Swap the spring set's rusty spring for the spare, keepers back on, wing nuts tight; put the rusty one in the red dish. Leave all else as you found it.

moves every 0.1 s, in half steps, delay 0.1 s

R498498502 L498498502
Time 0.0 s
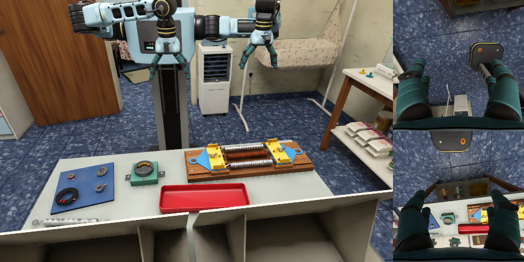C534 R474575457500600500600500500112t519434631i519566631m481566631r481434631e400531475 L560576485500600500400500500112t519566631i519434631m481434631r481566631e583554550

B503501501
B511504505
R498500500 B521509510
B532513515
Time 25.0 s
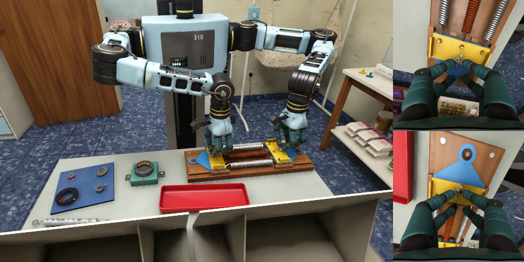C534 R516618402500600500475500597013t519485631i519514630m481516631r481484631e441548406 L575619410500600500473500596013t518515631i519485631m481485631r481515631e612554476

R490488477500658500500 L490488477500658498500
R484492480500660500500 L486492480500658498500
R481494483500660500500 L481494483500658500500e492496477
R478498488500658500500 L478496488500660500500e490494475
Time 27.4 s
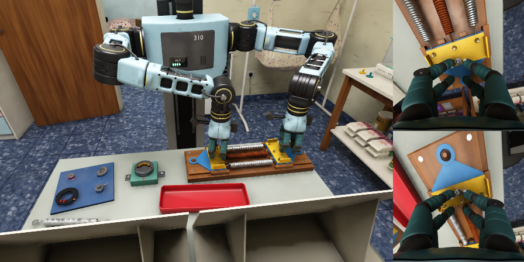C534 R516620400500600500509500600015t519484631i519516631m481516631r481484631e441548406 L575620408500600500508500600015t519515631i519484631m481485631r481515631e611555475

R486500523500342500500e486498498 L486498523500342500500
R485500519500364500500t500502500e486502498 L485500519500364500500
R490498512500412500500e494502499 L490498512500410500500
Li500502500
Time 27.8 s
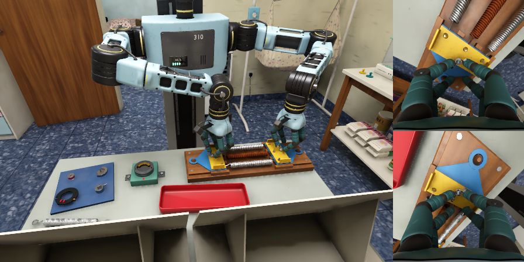C534 R514620404500600500429500571014t518485632i519515631m481516631r481484631e440548406 L574620412500600500429500570014t519515631i519485631m481485631r481515631e612555477

R496500503500486500500
hold
Rt500501499
R498498500500506498500 L498498502500504500500t500499499
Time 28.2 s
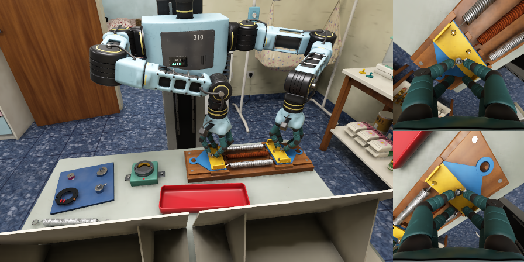C534 R514620404500600500417500556014t518485632i519515631m481516631r481484631e439548406 L573620412500600500417500555014t519515631i519485631m481485631r481515631e612555477

R503496495500544498500t501501499 L502496498500542500500
R509492490500590498500 L507492493500590500500
R509488484500630500500e511494502 L509488484500630500500
R509484482500650500500t500499501e513490502 L509486480500650500500i500500499e498492486
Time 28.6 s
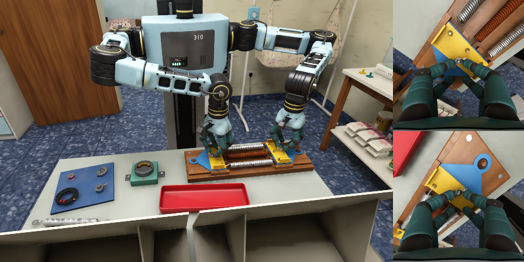C534 R514620404500600500430500571013t519486631i519515631m481516631r481484631e439548406 L574620412500600500429500570013t519514631i519486631m481485631r481515631e612555477

R504484477500656500500i500501500e509486503 L504484477500656500500t500501501i500499500e495488481
R498484478500658500500t499499500i500501500e502486502 L498484478500658500500
R492486477500658500500e498490500 L494486477500658498500
R488490478500658500500e496490501 L488490478500660498500
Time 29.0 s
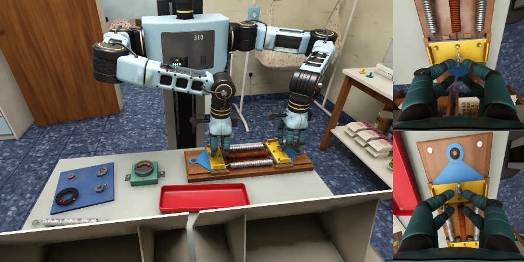C534 R516617400500600500508500600014t519485631i519515631m481516631r481484631e441546406 L575618408500600500506500600013t519515631i519486631m481485631r481515631e611554475

R483494481500658500500e490490500 L484494480500660500500
R479498485500658500500 L479496485500660500500
R476496490500658500500 L476496490498658500500
R475500496500658500500e484490499 L473498495498658500500
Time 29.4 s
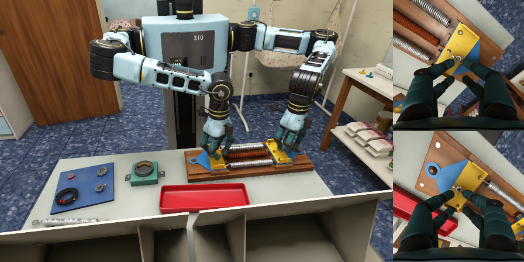C534 R514616396500600500583500556014t518485631i519515631m481516631r481484631e439545406 L573617404500600500582500557014t519515631i519485631m481485631r481515631e610553471

R474500500498660500500 L472500501500658500500
R473504507500660500500 L473504507500658500500
R476512512500660500500e482496499 L476512512500658500500
R478520514500648500500e488494500 L478520514500648500500
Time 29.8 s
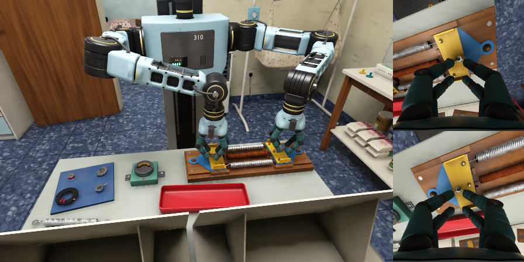C534 R510617396500600500595500470014t518485631i519515631m481516631r481484631e436543406 L569617404500600500596500472014t519515631i519485631m481485631r481515631e609554469

R489522508500568500500 L489518508500570500500
R502514498500472500500 L502514498500472500500e500500498
R511508492500392500500 L513506492500392500500e500496498
R519502491500356500500 L519502491500356500500
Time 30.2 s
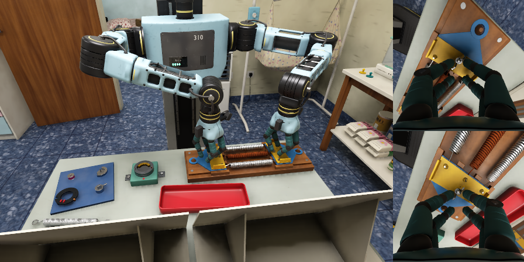C534 R508619397500600500566500425014t518485631i519515631m481516631r481484631e435543406 L567619405500600500567500426014t519515631i519485631m481485631r481515631e609555468

R521500494500346500500 L521500494500346498500
R522500498500342500500e523512502 L524500500500342498500
R521500505500342498500e523510502 L523500506500342498500t500499499e504504513
R522500508500342498500e521508503 L522498510500342500500e507500519
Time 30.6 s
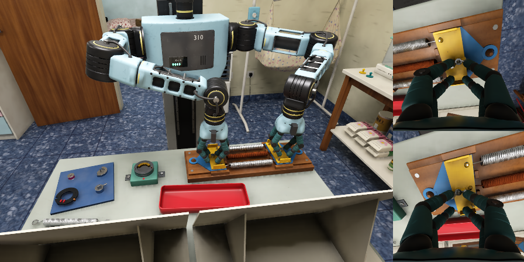C534 R511620396499600500600501503015t518485631i519515631m481516631r481484631e438546406 L571620404500600500600500504015t519516632i519485631m481485631r481515631e609555469

R519500515500342500500t501500501e516510501 L519498517500342500500e507498517
R516500520500342500500i500499500e514510502 L514500520500342500500e507500519
R510500523500342500500e508508501 L510500523500342500500e507502519
R506500525500342498500t500501500e504506499 L506498525500342500500e507500519
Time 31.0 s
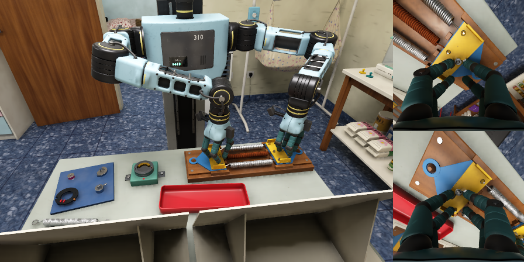C534 R515620398500600500560500580016t519484632i519516631m481516631r481484631e441547406 L574620406500600500559500581015t518515631i519484631m481485631r481515631e610555472

R498500527500342498500i500498500e498506500 L500498526500342500500i500501500e505502519
R495500527500342498500e494504499 L494498525500342500500e505500515
R488500524500342500500t499501499e489504498 L488498524500342500500e504504513
R485500521500346500500e487504498 L486498523500346500500i500502499e501500506
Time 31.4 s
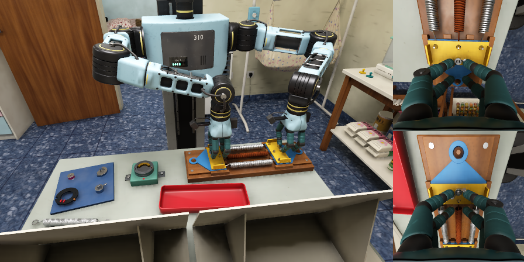C534 R516620402500600500476500597015t519485632i519515631m481516631r481484631e441548406 L575620410500600500474500597015t518515631i519484631m481485631r481515631e612555476

R486500515500386500500 L489500516500386500500t500499500
R491498508500434500500 L491500510500434500500
Ri500498499 Lt500500501
hold
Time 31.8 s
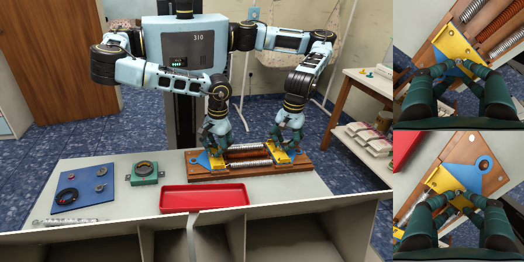C534 R514620404500600500419500559015t518485631i519515631m481516631r481484631e439548406 L573620412500600500418500558014t518515631i519485631m481485631r481515631e612555477

R498500502
hold
R500498500500522500500 L502496500500522500500i500501500
R505494493500568500500 L507492493500568498500t500500499
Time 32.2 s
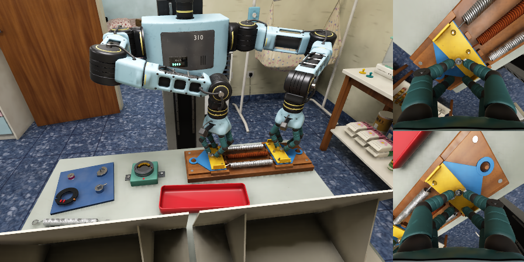C534 R514620404500600500417500556014t518485631i519515631m481516631r481484631e439548406 L573620412500600500416500555014t518515632i519485631m481485631r481515631e612555477

R508488488500612500500e513494502 L510488488500612498500
R509486482498642500500e511492502 L509486482500642498500
R506484479498654500500i500501500e511490502 L506484479500654500500i500499500
R502484477498658500500e509488503 L502484477500658500500
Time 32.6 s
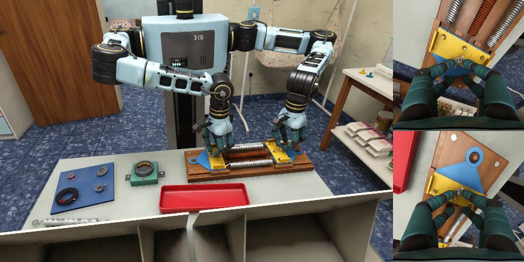C534 R515619403500600500454500589013t518485631i519514631m481516631r481484631e440547406 L574619411500600500453500588013t518515631i519486631m481485631r481515631e612555477

R496484476500658498500e498488500 L496486476500658500500
R490488477500658498500e498486500 L490488477500658500500
R486492480500658498500 L484492480500658498500
R481496483500658500500 L481496483500658498500
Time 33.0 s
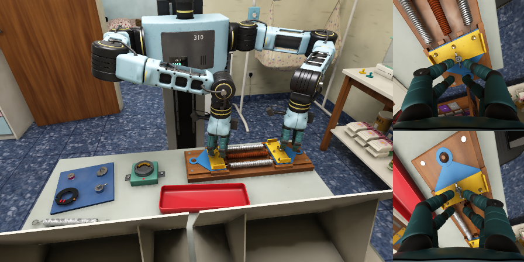C534 R515616399500600500540500592014t518485631i519515631m481516631r481484631e441545406 L575617406500600500539500592014t518515631i519485631m481485631r481515631e611554474

R478496488500658500500e487492498 L478496488500660500500e492498475
R474498492500658500500e484488499 L476498492500660500500e492496479
R473500498500660500500e484486499 L473498498500658500500e495494483
R472502503500660500500e482488499 L472502503498658500500e496498487
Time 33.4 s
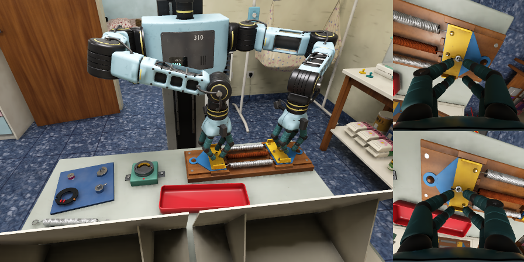C534 R512616396500600500597500526014t518485631i519515631m481516631r481484631e438543406 L572616404500600500596500527014t518515631i519485631m481485631r481515631e610554470

R473508509500658500500e482494499 L473506509498658500500
R476518514500658500500e488494500 L476516514500658500500
R484522513500614500500 L484520513500614500500
R496518503500520500500 L496518503500520500500
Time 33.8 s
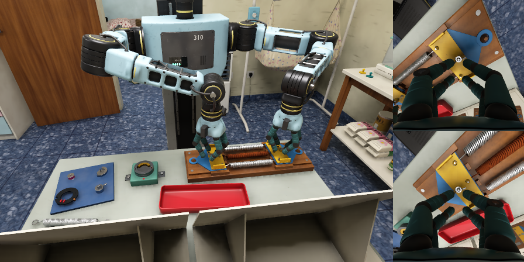C534 R508617397500600500580500441014t518485631i519515631m481516631r481484631e435542406 L568617405500600500581500442014t518515631i519485631m481485631r481515631e609554469

R507510495500428500500 L507510495500430500500
R517504491500370500500e518518499 L516504489500370500500
R519502493500350500500e522514500 L519500493500348500500
R522500496500344500500e520514501 L522500498500342500500
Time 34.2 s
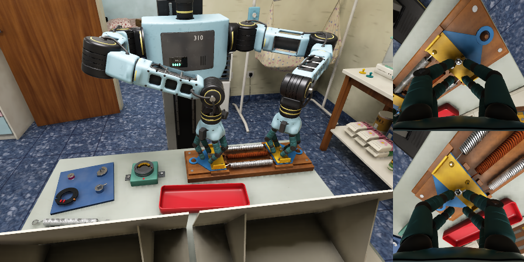C534 R509620397499600500587500450014t518485631i519515631m481516631r481484631e436544406 L568620404499600500587500451015t518515631i519484631m481485631r481515631e609555469

R523500502500342500500e518516501 L523500504500342498500i500501500
R521500506500342500500e518516501 L522500508500342498500
R520500511500342500500e521510503 L520500513500342500500t501499501
R517500517500342500500t500500501e519508503 L517498517500342500500
